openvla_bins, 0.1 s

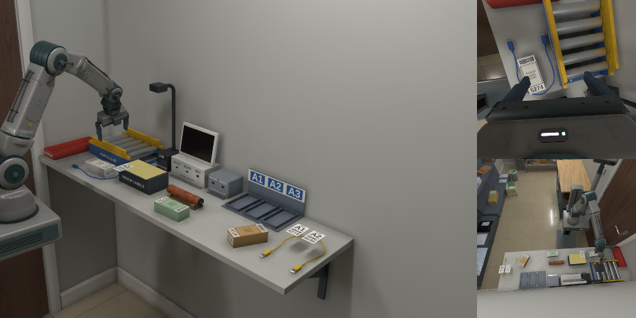R -525 -111 2161, -14 68 72, 76 -39 52, 110. Base. Camera 913, 5 -92 -38

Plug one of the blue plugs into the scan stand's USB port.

115 125 139 132 123 126 255 128 128 128
